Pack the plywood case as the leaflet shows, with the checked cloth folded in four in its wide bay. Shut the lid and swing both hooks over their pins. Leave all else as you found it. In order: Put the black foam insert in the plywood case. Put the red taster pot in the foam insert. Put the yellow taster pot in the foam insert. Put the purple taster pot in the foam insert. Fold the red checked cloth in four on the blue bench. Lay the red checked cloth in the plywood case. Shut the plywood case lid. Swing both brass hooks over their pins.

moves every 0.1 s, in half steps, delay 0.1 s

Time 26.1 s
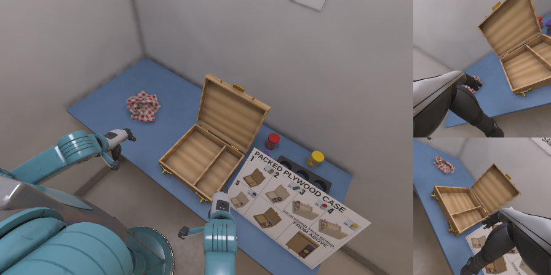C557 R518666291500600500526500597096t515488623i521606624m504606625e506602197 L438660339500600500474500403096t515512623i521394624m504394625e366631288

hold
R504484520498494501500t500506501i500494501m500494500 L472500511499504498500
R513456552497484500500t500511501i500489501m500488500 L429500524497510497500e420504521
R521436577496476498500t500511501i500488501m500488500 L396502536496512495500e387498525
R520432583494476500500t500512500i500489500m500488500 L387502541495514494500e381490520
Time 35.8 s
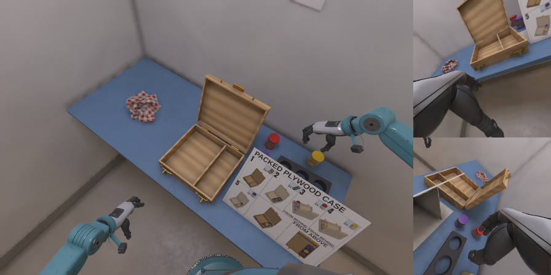C557 R612659351510599491428514568049t515515624i521579625m504579625e660607279 L446702291516598494480497402096t515512623i521394624m504394625e412630206

hold
hold
R516536489501496504500
R531574479500492508500
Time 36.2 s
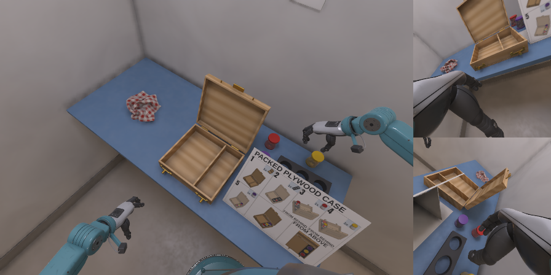C557 R612659351510599491428513568049t515515624i521579625m504579625e660606279 L446702291516598494480497402096t515512623i521394624m504394625e412631206

R543592474500492508500e517516470
R543590476502492508500e513512478
R539590477502492508500
R539590477503492510500
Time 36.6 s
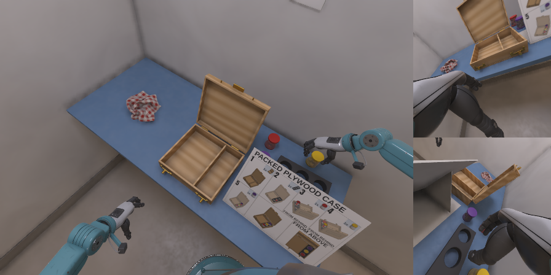C557 R620678346504600492423509563049t515515624i521579625m504579625e663609273 L446702291516598494480497402096t515512623i521394624m504394625e412631206

R541592474501490510500
R541592474500490508500
R539590475502490508500
R537584477502492508500
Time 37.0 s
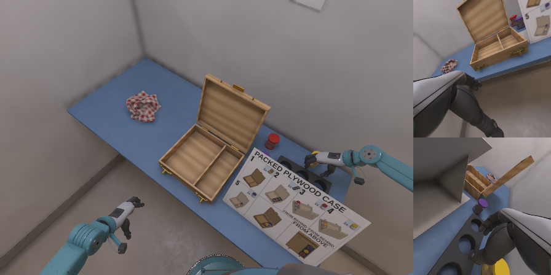C557 R628697341498600492419503558049t515515624i521579625m504579625e663615271 L446702291516598494480497402096t515512623i521394624m504394625e412631206

R525554485
hold
hold
hold
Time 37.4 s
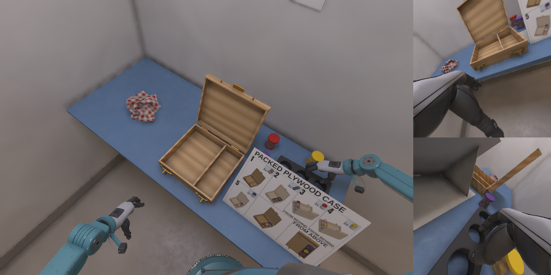C557 R633707338495600493417500556049t515515624i521579625m504579625e662621271 L446702291516598494480497402096t515512623i521394624m504394625e412631206

hold
R500516500500498500500
R502532499
R501540498
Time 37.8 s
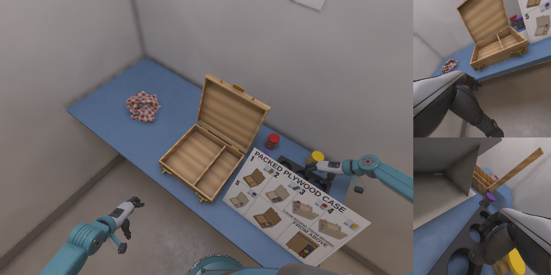C557 R633709338496600493417500555049t515515624i521579625m504579625e661621272 L446702291516598494480497402096t515512623i521394624m504394625e412631206

R499538498
R499538498
R502536499
R500524500
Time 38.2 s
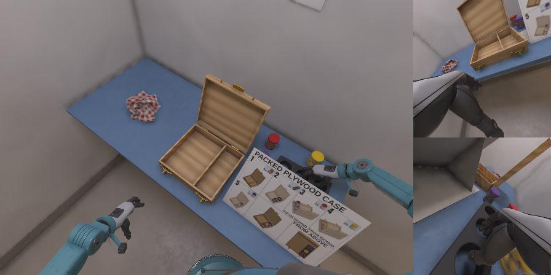C557 R633717338495600493417500555049t515515624i521579625m504579625e658627273 L446702291516598494480497402096t515512623i521394624m504394625e412631206

hold
hold
hold
Rt500505500i500495500m500496500
hold
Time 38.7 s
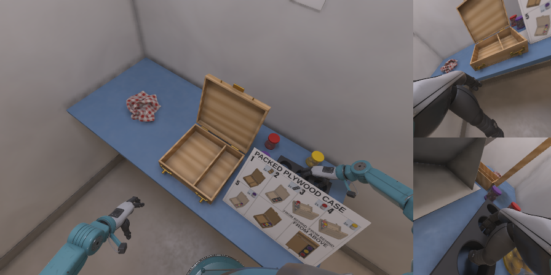C557 R633719338495600493417500555049t515515624i521579625m504579625e657629274 L446702291516598494480497402096t515512623i521394624m504394625e412631206

Ri500495500m500496500
Rt500504500i500495500m500496500
Ri500495500m500496500
Rt500503500i500495500m500496500
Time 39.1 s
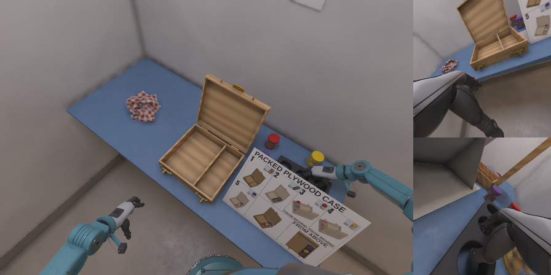C557 R633719338496600493417500555039t515520624i521573625m504574625e657629274 L446702291516598494480497402096t515512623i521394624m504394625e412631206

Rt500503500i500495500m500496500
Rt500503500i500495500m500496500
Rt500504500i500495500m500496500
Ri500495500m500496500
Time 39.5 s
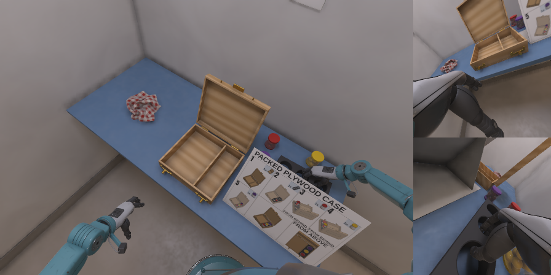C557 R633719338496600493417500555030t516523624i521567625m504569625e657629274 L446702291516598494480497402096t515512623i521394624m504394625e412631206

Rt499504500i500495500m500496500
Rt499499500i500500499m500496500
Ri500501499m500496500
Rt500505499i500495499m500500499
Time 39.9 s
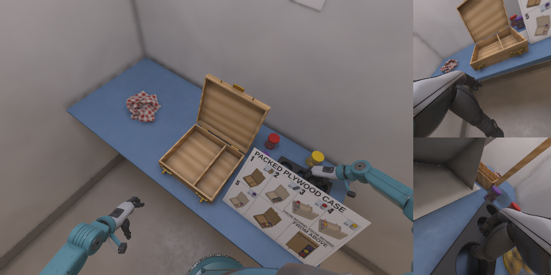C557 R633719338496600493417500555025t515525624i521564626m504565625e657629274 L446702291516598494480497402096t515512623i521394624m504394625e412631206

Rt501512498i500492499m500500499
Rt501510498i500494499
Rt501509498i500494498m500499500
Rt501509498i499493498m500498500
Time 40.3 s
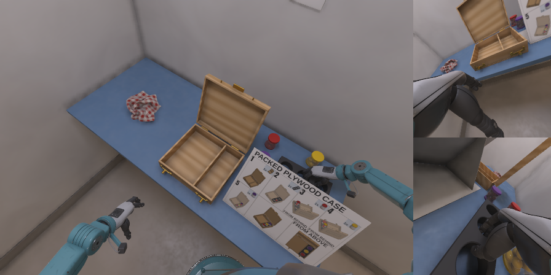C557 R633719338495600493417500555022t515526624i521562625m504564625e657629274 L446702291516598494480497402096t515512623i521394624m504394625e412631206

Rt501509498
R500500500t501510498
Rm500498499
R500486500i500492498
R500458500e519466495
R496430499t501510497e530448488
R491408498495500504500t502511497e530444488
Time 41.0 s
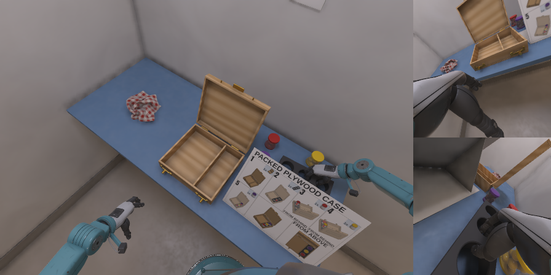C557 R633713338496600493417500555022t515526624i521562626m504564625e659626273 L446702291516598494480497402096t515512623i521394624m504394625e412631206

R486398495491500507500i499491497m500498499
R483392498490500509500t502512497m500497499
R482390497490500509500
R482390497490500507500
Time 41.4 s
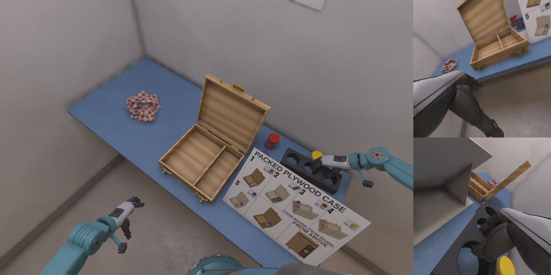C557 R630692337492599488417500555021t515527624i521562625m504564625e664615269 L446702291516598494480497402096t515512623i521394624m504394625e412631206

R478390496490500507500
R474392497490500509500
R465396493490502507500
R453402488492508502500
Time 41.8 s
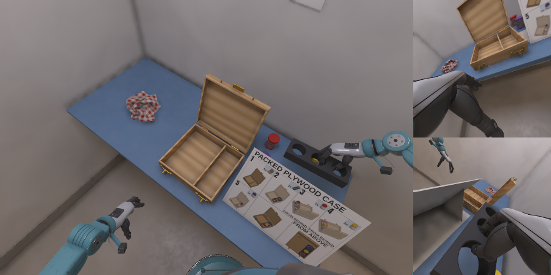C557 R625668336486597481417499556020t515527624i521562625m504563624e667608266 L446702291516598494480497402096t515512623i521394624m504394625e412631206

R440408486494512500500
R431414484496514499500
R427418483495514497500
R426418481495514497500
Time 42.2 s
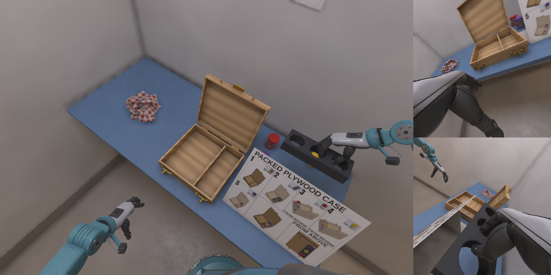C557 R612649332486597478422503563020t516528624i521562625m504563624e668603265 L446702291516598494480497402096t515512623i521394624m504394625e412631206

R426418481495514497500e495482518
R426418481496514499500
R423424484496516499500
R416434488495516497500t501510498i500490497m500499500
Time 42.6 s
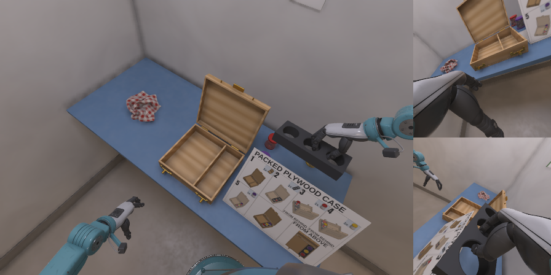C557 R596632328486596477429506570020t516528624i521562625m504563624e667600269 L446702291516598494480497402096t515512623i521394624m504394625e412631206

R408458498499522496500
R403492510503530495500
R402522521507534496500
R404540527507534496500
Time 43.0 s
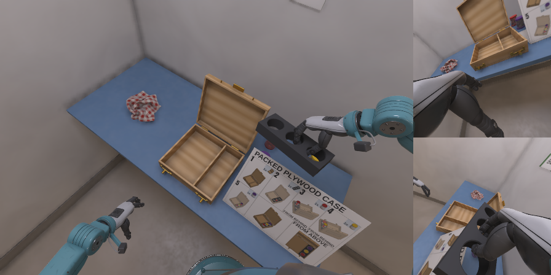C557 R577626329485597480443508582019t515528624i521561625m504563625e659598281 L446702291516598494480497402096t515512623i521394624m504394625e412631206

R404548529507536496500
R403550531507536496500
R403550531509534493500
R405550531509534493500
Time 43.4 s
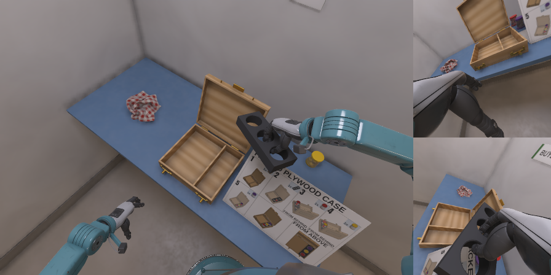C557 R556636335485598489466506594019t515528624i521561625m504563625e644600296 L446702291516598494480497402096t515512623i521394624m504394625e412631206

R405550531509536493500t501512497i499489496m500496499e387514556
R405552531509536493500e380514546
R408556528509536493500e377520534
R415566523507536494500e377530522
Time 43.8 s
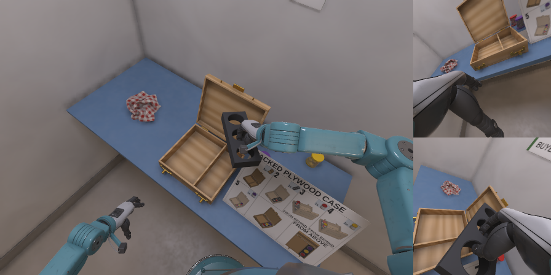C557 R536646342488599498490501600018t515528624i521561625m504562625e620603308 L446702291516598494480497402096t515512623i521394624m504394625e412631206

R433578514505538496500e391540510
R457588504503538497500e415548499
R478598494499540498500e435552491
R490604486498540501500e446558486
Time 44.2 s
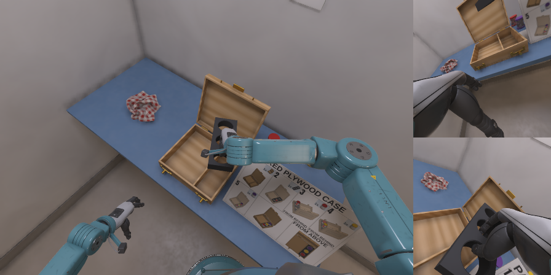C557 R523662344491600503518498598018t515528624i521560625m504562625e598611310 L446702291516598494480497402096t515512623i521394624m504394625e412631206

R493606483498538501500e449562481
R493608483499538498500e447562475
R493606483499538498500e444560470
R493606483498538501500e445558465
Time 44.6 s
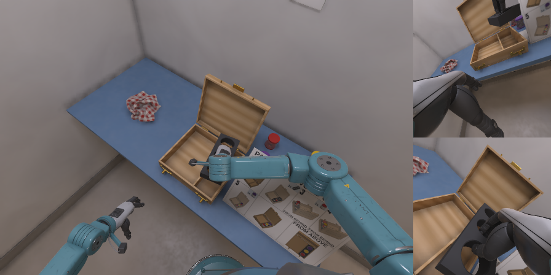C557 R522684341493600504545500589018t515529624i521560625m504562625e587623306 L446702291516598494480497402096t515512623i521394624m504394625e412631206

R496582487498530501500
R498540492
hold
hold
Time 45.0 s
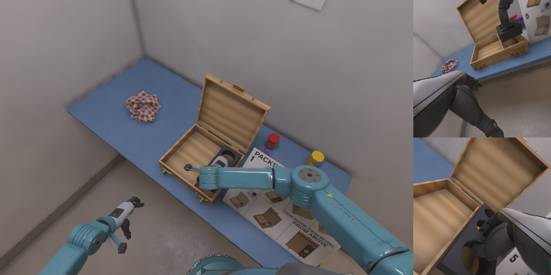C557 R521698338493600504559501581017t515529624i521560625m504562625e578632300 L446702291516598494480497402096t515512623i521394624m504394625e412631206

R502510501511504509500
R501520502520506519500
R502526499517504516500
R500524500509502510500
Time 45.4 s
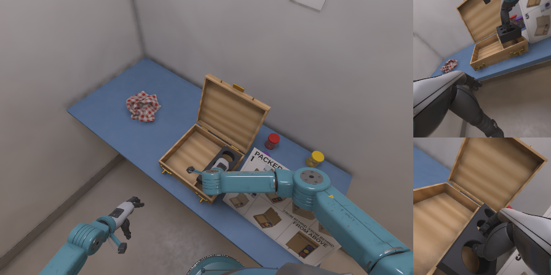C557 R521700339485598513561499579017t515529624i521560625m504562625e581634300 L446702291516598494480497402096t515512623i521394624m504394625e412631206

R500524500
R502522499
R505514495499500498500
R509506493496500495500
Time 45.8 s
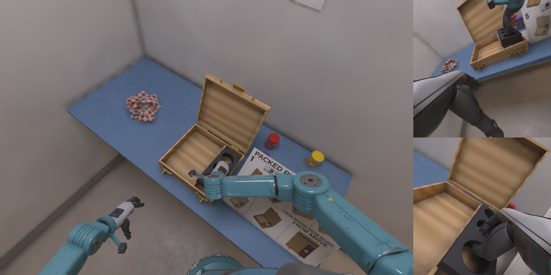C557 R521705339483597515562499579017t515529624i521560625m504562625e582638298 L446702291516598494480497402096t515512623i521394624m504394625e412631206

R507504496496500493500
R505506496493500491500
R500508500493500490500
R498512501493500490500
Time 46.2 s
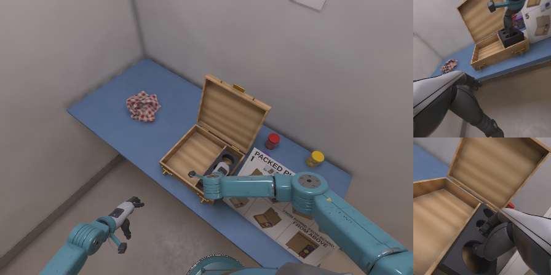C557 R522707338488599512562498579017t515529624i521559625m504562625e581638298 L446702291516598494480497402096t515512623i521394624m504394625e412631206

R497518503494502493500
R497524503497500497500e481516483
R497530503498500499500t503511497i500491497m500499499e483518482
R498532501
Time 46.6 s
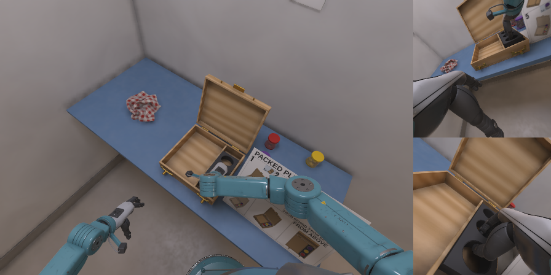C557 R522711338493599508562498579017t514529624i521559625m504562625e576639295 L446702291516598494480497402096t515512623i521394624m504394625e412631206

R496532501499500498500
R496530501
R496520501
hold
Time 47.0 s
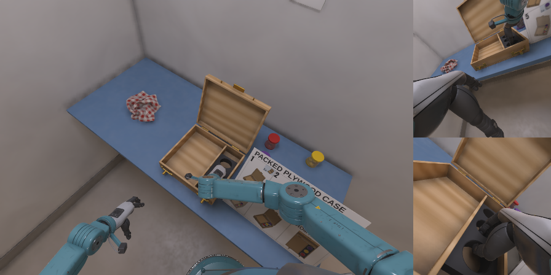C557 R522717339494600507562498578016t515529624i521559625m504562624e572642292 L446702291516598494480497402096t515512623i521394624m504394625e412631206

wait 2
Rt502505499i500495499m500499500
Rt500499500i500500501m500500501
Ri500501500m500501500
Rt500499500i500502500m500502500
Rt500498500i500502499m500503499
